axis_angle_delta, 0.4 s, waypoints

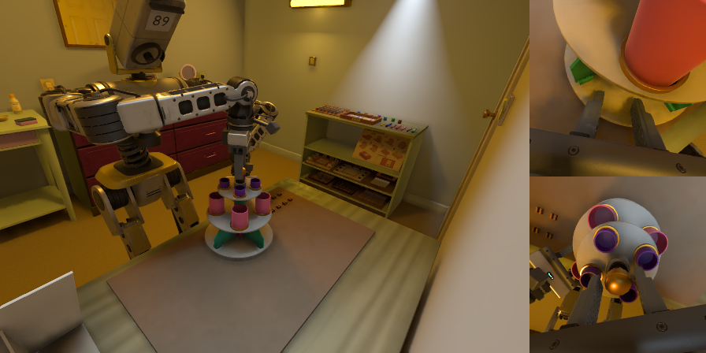R 460 18 237, 0 0 -100, 56 -83 0, 41. L 409 91 38, 52 -49 -70, -69 -72 0, 34. Base. Camera 883 -454 547, -52 72 -46, 79 61 6

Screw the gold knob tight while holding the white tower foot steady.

right position: 0.1 0.0 0.0; gripper: 2.2
left position: 0.0 0.1 -0.3; rotation: 0.81 0.47 0.35 0.5
base: 0.0 0.0 0.0
